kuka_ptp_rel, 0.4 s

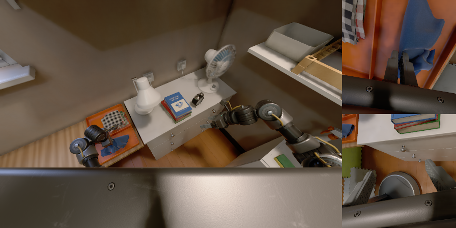R joints 22 47 -30 118 -69 -17 84, 433 -209 249, 23 60 -76, 69 -65 -30, 90. L joints 1 -1 41 101 -72 -89 -27, 380 411 88, 17 11 -98, -84 -51 -21, 6. Torso joints 943. Base. Head 0 58. Camera 119 0 845, 53 0 -85, 0 -100 0

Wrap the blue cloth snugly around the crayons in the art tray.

R: PTP_REL {A1 0.05, A2 -0.04, A3 -0.03, A4 0.00, A5 -0.03, A6 -0.04, A7 0.04}
L: PTP_REL {A1 -0.59, A2 1.41, A3 -1.82, A4 -0.69, A5 0.92, A6 1.32, A7 1.17}
L: GRIP(5.6)
